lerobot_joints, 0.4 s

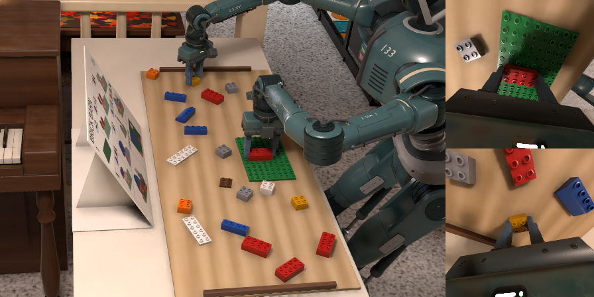R joints 94 32 -112 58 -76 74 -114, 596 -276 27, 1 0 -100, 67 74 1, 30. L joints 85 33 -96 108 84 -83 -5, 412 96 33, 0 0 -100, -99 -16 0, 62. Torso joints 344. Base. Camera 653 1668 1189, -7 -80 -59, -100 2 9
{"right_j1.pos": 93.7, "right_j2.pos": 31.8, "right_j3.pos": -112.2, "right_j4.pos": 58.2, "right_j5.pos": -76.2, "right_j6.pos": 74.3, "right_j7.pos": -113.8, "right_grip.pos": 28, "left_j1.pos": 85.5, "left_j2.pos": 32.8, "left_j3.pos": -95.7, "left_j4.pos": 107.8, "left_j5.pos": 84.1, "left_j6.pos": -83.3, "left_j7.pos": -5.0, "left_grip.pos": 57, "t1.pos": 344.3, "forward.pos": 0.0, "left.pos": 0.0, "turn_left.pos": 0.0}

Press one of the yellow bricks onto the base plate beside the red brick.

{"right_j1.pos": 93.6, "right_j2.pos": 31.4, "right_j3.pos": -112.1, "right_j4.pos": 57.4, "right_j5.pos": -76.1, "right_j6.pos": 74.6, "right_j7.pos": -114.2, "right_grip.pos": 0, "left_j1.pos": 85.2, "left_j2.pos": 32.6, "left_j3.pos": -95.9, "left_j4.pos": 107.6, "left_j5.pos": 84.1, "left_j6.pos": -83.3, "left_j7.pos": -5.1, "left_grip.pos": 48, "t1.pos": 343.3, "forward.pos": 0.0, "left.pos": 0.0, "turn_left.pos": 0.0}
